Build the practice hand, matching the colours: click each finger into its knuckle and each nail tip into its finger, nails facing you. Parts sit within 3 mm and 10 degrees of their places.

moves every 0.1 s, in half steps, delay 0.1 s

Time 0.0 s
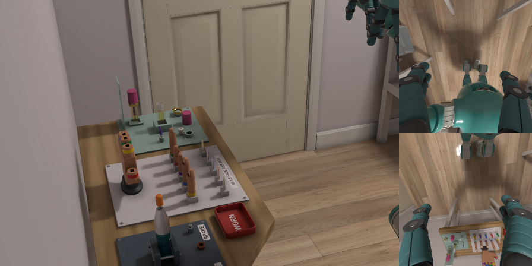C529 R594604562500600500515500401126t500425646i512574647m488574647e590583626 L589597494500600501483500599126t500575645i512426647m488426647e626576441

hold
B502501500
B509505501
B518510503
B526515504
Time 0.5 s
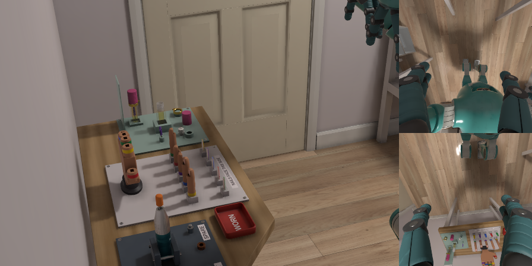C529 R593604560500600499516500401126t500425646i512574647m488574647e588583625 L587597493500600500483500599126t500575645i512426647m488426647e625576440

B534519505
B541522506
B547526507
B551529508
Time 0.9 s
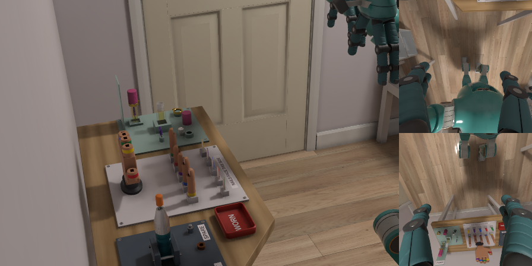C529 R578604547500600500517500402126t500425646i512574647m488574647e574583614 L573597479500600500481500598126t500575645i512426647m488426647e614576429

B555531508
B558532509
B558532509
B558532509
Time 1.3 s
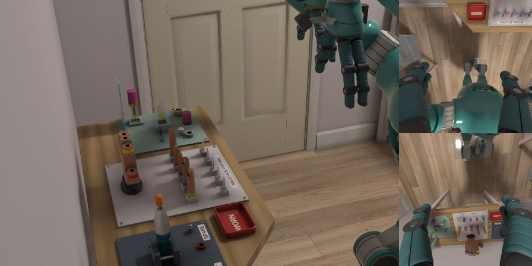C529 R555604526500600500520500402126t500425646i512574647m488574647e551583593 L553597458500600501479500598126t500575645i512426647m488426647e595576410

B557532508
B554531508
B550528507
B545525507
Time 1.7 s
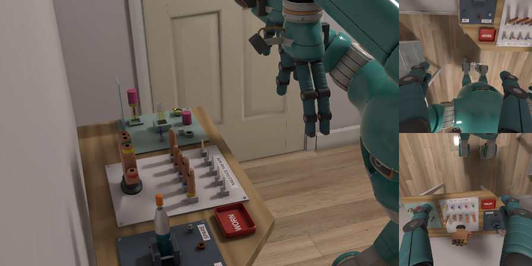C529 R534604505500600500522500403126t500425646i512574647m488574647e528583572 L533598437500600501476499597126t500575645i512426647m488426647e577576390

B538521506
B531517505
B523512503
B515508502
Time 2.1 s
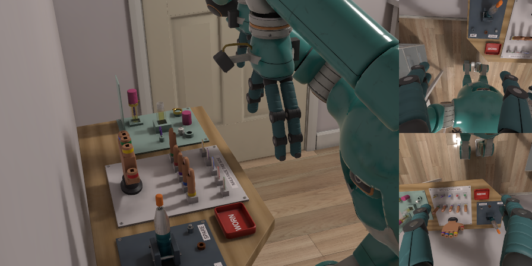C529 R520604491500600500524500403126t500425646i512574647m488574647e511583557 L520598423500600501474499597126t500575645i512426647m488426647e564576376

hold
hold
hold
hold
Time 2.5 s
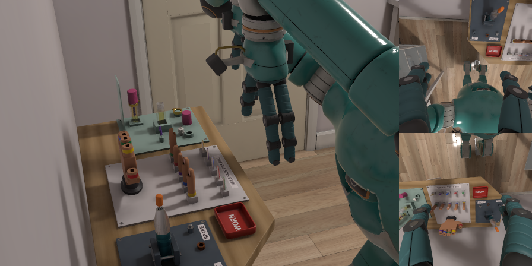C529 R519604489500600500524500403126t500425646i512574647m488574647e508583553 L519597422500600501474500597126t500575645i512426647m488426647e561576372

hold
hold
hold
R500488500t500503500i500497500m500497500e510488501
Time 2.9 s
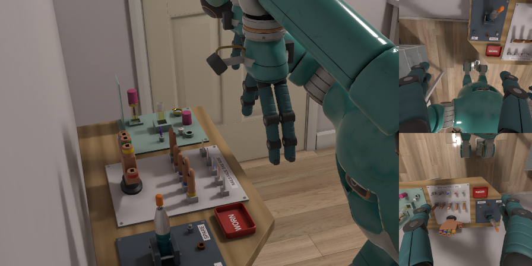C529 R519604489500600500524500403126t500425646i512574647m488574647e508583553 L519597422500600501474500597126t500575645i512426647m488426647e561576373

R496482500500504500500t500512500i500489500m500489500e517480507
R489494507500510500500i500488500m500488500e511490513
R477512514500516502500t500510499i500489499m500489499
R467530517498524502500t500507499i500490499m500490499
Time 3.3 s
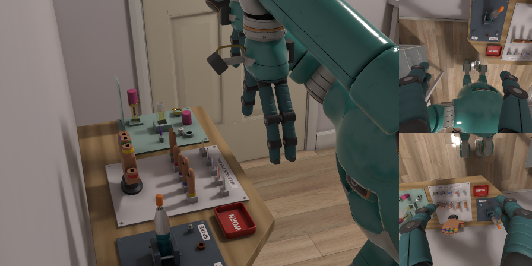C529 R517603490500600500519500402109t500436646i512563647m488563647e510580555 L519597421500600501474500597126t500575645i512426647m488426647e561575373

R463540517498530502500t500506500i500489500m500489500
R463544517498534502500t500506500i500488500m500488500
R465546517498534502500t500506500i500487500m500487500
R467546517498534502500t500507500i500488500m500488500
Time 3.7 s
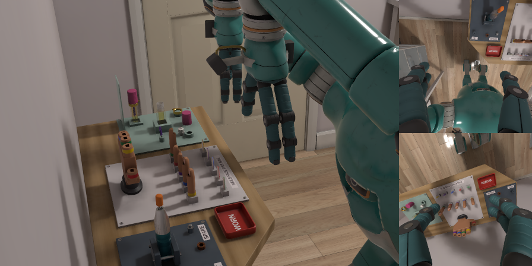C529 R509611494498600499496499400089t500444646i512550647m488550647e510585561 L519597422500600501474500597126t500575645i512426647m488426647e561576372

R465546517498534502500t500508500i500488500m500488500
R465544517498534502500t500509500i500488500m500488500
R465544517498534502500t500509500i500488500m500488500
R465544517496534502500t500509500i500495500m500495500e506516528
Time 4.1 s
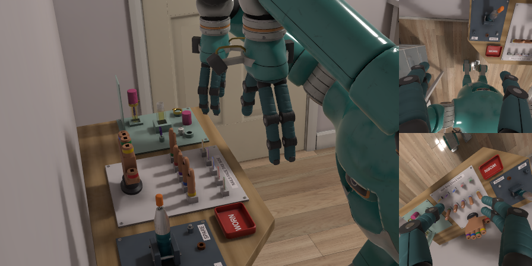C529 R501621498496600498470497405065t500453646i512535647m488535647e509590567 L519597422500600501474500597126t500575645i512426647m488426647e561576372

R465546517496534500500t500509500i500495500m500495500
R467544517498534500500t500512500
R467546515498534502500t500504500i500499500m500499500
R467546515496534502500t500509498i500491498m500491498
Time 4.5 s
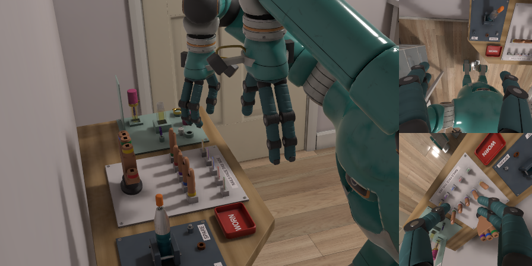C529 R494631502495600497446495416048t500465646i512530647m488530647e510594573 L519597422500600501474500597126t500575645i512426647m488426647e561576372

R467546517496534502500t500503500i500499500m500499500
R471548517496534500500t500508499i500495499m500495499
R473550512496534500500t500517496i500489498m500489498
R475558512498532502500t500501501i500502501m500502501
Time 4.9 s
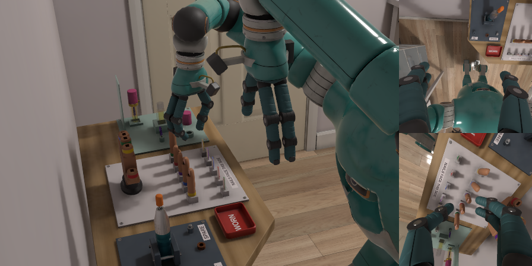C529 R487642505494600496426492433037t500471645i512525646m488525646e511599577 L519597422500600501474500597126t500575645i512426647m488426647e561576372

R477564512498528502500t500496501i500505501m500505501
R485562507498518500500e503514512
R492558505
R498538500
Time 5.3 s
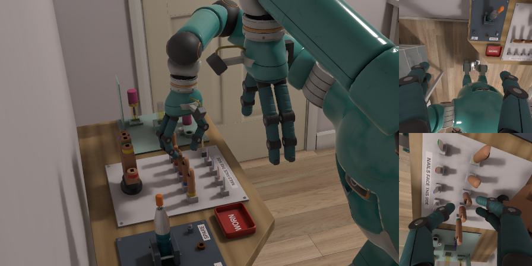C529 R483656507492600496416491447039t500471645i512527646m488527646e511603580 L519598422500600501474500597126t500575645i512426647m488426647e561576373

R500522500
R500512500
hold
R500502500
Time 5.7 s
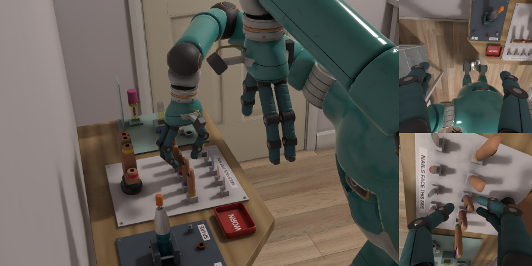C529 R482660507492600496416491447040t500470645i512528646m488528646e511605580 L519597422500600501474500597126t500575645i512426647m488426647e561576373

hold
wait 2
R498500498498500500500t500504500i500495500m500495500
R497500494
Rt500504500
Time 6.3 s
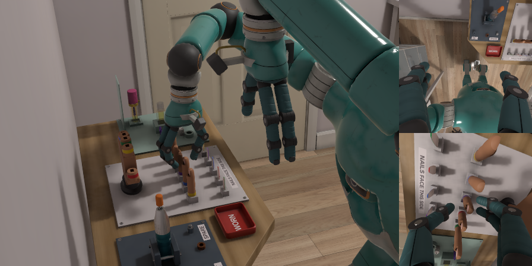C529 R482661507492600495416491447037t500472645i512526646m488526646e511605580 L519597422500600501474500597126t500575645i512426647m488426647e561576373

Rt500504500i500495500m500495500
R500502500500502500500t500504500i500495500m500495500
Rt500504500
Rt500504500i500495500m500495500
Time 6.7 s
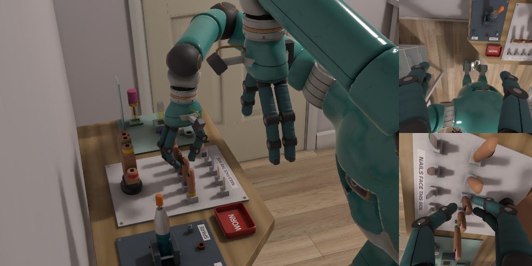C529 R482661506492600495415491448026t500477645i512521646m488521646e510605580 L519597422500600501474500597126t500575645i512426647m488426647e561576373

Rt500504500i500495500m500495500
Rt500504500i500495500m500495500
Rt500504500i500495500m500495500
Rt500504500i500495500m500495500
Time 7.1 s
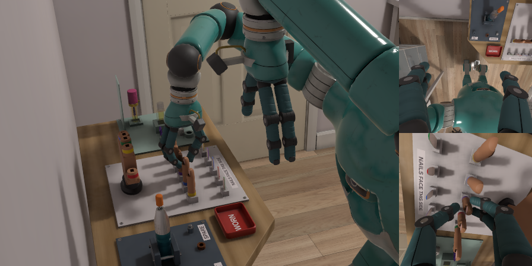C529 R482661506492600495415491448016t500482645i512515646m488515646e510605580 L519597422500600501474500597126t500575645i512426647m488426647e561576373

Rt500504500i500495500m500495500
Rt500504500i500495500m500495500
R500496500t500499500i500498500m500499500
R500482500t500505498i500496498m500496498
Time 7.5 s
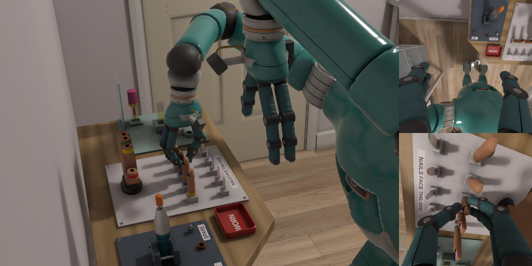C529 R482661506492600495415491448009t500485646i512511647m488511647e510605580 L519597422500600501474500597126t500575645i512426647m488426647e561576373

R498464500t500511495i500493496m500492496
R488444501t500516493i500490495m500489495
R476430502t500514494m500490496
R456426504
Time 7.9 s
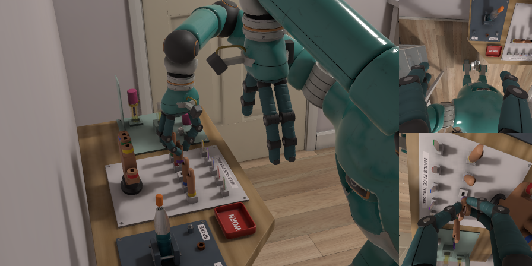C529 R480651507492600495415491448006t500486644i512510646m488510646e511603579 L519597422500600501474500597126t500575645i512426647m488426647e561576373

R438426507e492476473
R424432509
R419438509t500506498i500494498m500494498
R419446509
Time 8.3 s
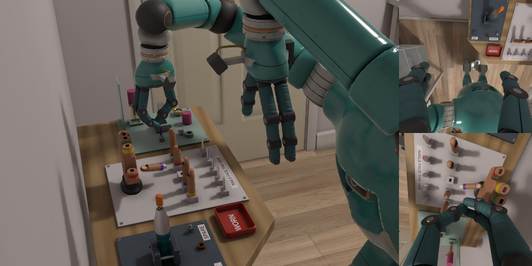C529 R466635509493600495415491447000t500495641i512504643m488504644e508599574 L519597422500600500474500597126t500575645i512426647m488426647e561576373

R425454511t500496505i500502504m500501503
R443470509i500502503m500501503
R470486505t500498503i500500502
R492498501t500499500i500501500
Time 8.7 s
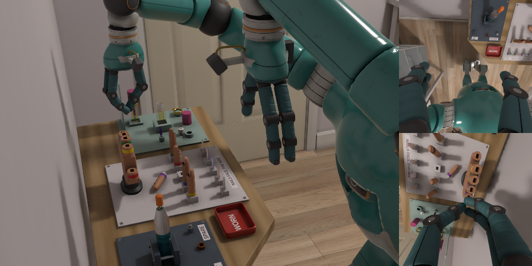C529 R452627511493600495415491447000t500492645i512505646m488505646e504597565 L519597421500600500474500597126t500575645i512426647m488426647e561576373

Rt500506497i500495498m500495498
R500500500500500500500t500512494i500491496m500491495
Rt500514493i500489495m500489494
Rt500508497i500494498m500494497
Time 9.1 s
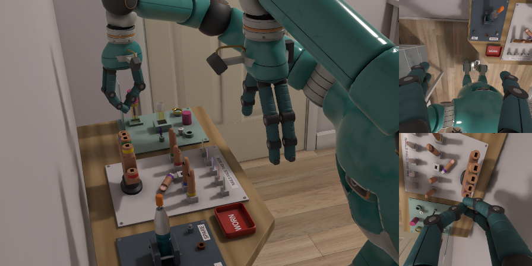C529 R452627511493600495415491447000t500495644i512502645m488502645e504597564 L519597422500600501474500597126t500575645i512426647m488426647e561576373

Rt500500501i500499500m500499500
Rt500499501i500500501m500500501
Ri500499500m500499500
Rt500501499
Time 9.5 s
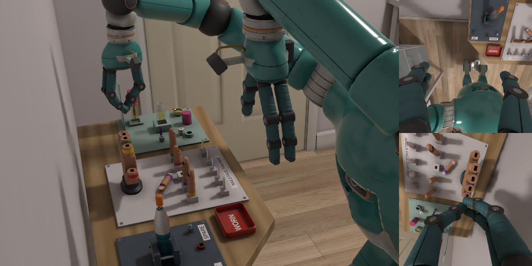C529 R452627511493600495415491447000t500494645i512503646m488503646e504597564 L519597422500600501474500597126t500575645i512426647m488426647e561576373

Rt500502499
R510502495500504500500t500499500i500502500m500502500
R521504490498510498500t500490501i500511501m500511501
R535508485496516496500t500482501i500519500m500519500
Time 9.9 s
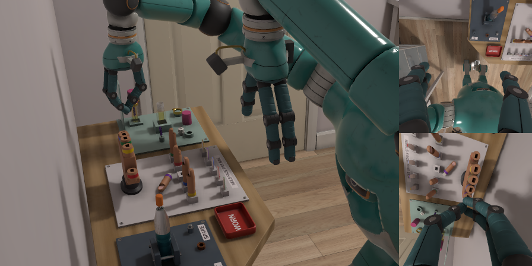C529 R454627510493600495414491449000t500494645i512504646m488504646e504597564 L519597422500600501474500597126t500575645i512426647m488426647e561576373

R544512480493522495500t500482501i500519500m500519500
R548514478493524493500
R548518478495524492500
R546526480495524492500
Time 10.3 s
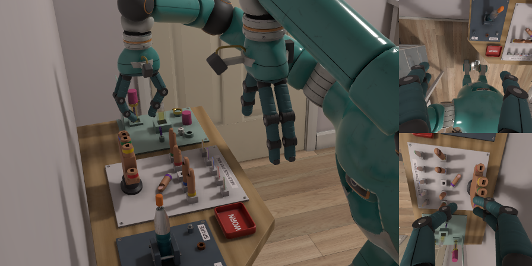C529 R463630505496600491407493464030t500475646i512523646m488523646e505597567 L519597422500600501474500597126t500575645i512426647m488426647e561576373

R543532482495526492500
R533540485495526492500
R525546488495524492500e505508516
R515558493495520492500
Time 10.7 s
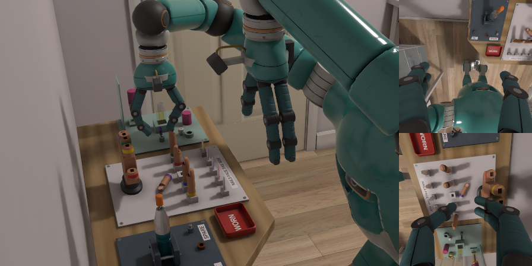C529 R471638501499599489401497483032t500474646i512524646m488524646e506599571 L519597422500600501474500597126t500575645i512426647m488426647e561576373

R506568495497516494500
R500578500498510496500
R500578500
R500570500
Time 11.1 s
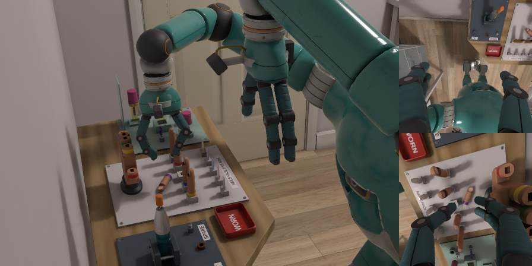C529 R473653501501599487400501493033t500474646i512524646m488524646e506604573 L519597422500600501474500597126t500575645i512426647m488426647e561576373

R500556500
R500538500e500504502
R500522502
R500508500
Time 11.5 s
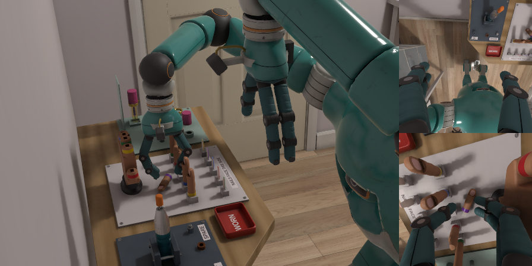C529 R473664500501599487400500493033t500474646i512524646m488524646e505607575 L519598422500600501474500597126t500575645i512426647m488426647e561576373

R500506500
hold
hold
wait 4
R496502500500508500500
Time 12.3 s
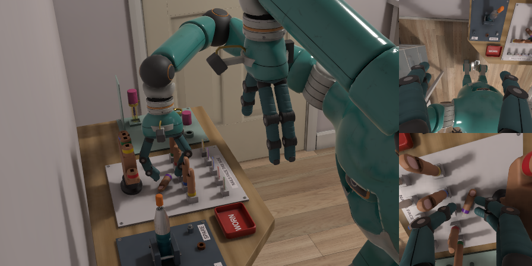C529 R473665500501599487400500493033t500474646i512524646m488524646e505607575 L519597422500600501474500597126t500575645i512426647m488426647e561576373

R492506499500514498500
R492508499500514496500
R492510499500512498500
R496514500
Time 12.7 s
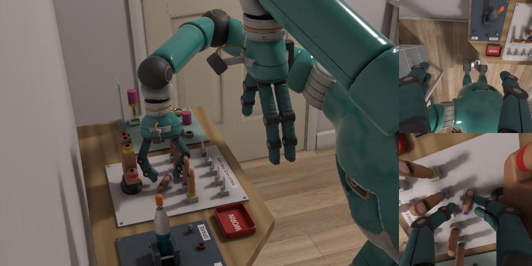C529 R471666500502599486400502501033t500474646i512524646m488524646e505608574 L519597422500600501474500597126t500575645i512426647m488426647e561576373

R500516500
R500512500
R500510500
hold
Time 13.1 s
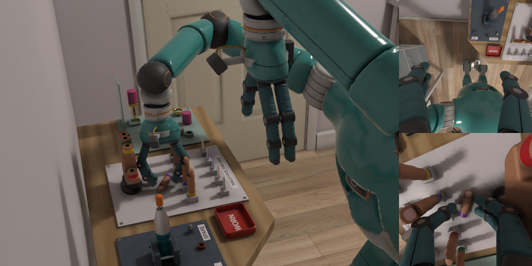C529 R471669500501599486400502504033t500474646i512524646m488524646e505609574 L519597422500600501474500597126t500575645i512426647m488426647e561576373

R500504500
hold
hold
hold
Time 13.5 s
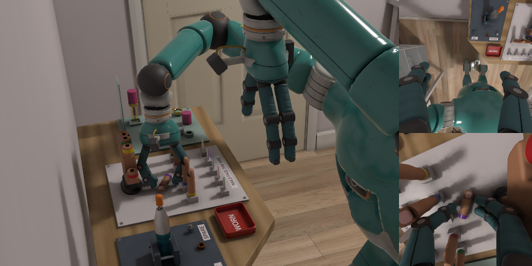C529 R471670500501599486400502504033t500474646i512524646m488524646e504609574 L519597422500600501474500597126t500575645i512426647m488426647e561576373

Rt500506500i500495500m500495500
hold
Rt500506500
Rt500506500i500495500m500495500
Rt500506500i500495500m500495500
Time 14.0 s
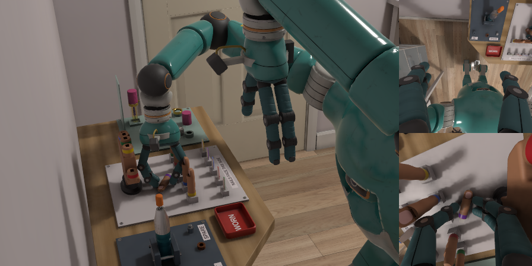C529 R471670500501599486400502504022t500480646i512520646m488520646e504609574 L519597422500600501474500597126t500575645i512426647m488426647e561576373

Rt500506500i500495500m500495500
Rt500506500i500495500m500495500
Rt500501500i500499500m500495500
Rt500504498i500497499m500498499
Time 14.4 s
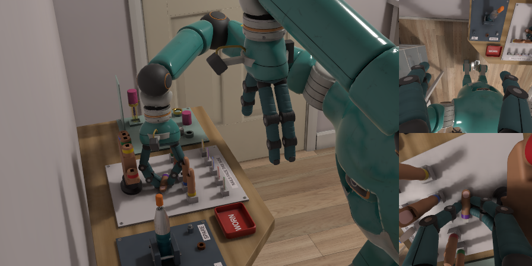C529 R471670500501599486400502504013t500485647i512516647m488515647e504609574 L519597422500600501474500597126t500575645i512426647m488426647e561576373

Rt500509495i500494497m500495497
Rt500515493i500490496m500492496
Rm500490496
Rt500513495
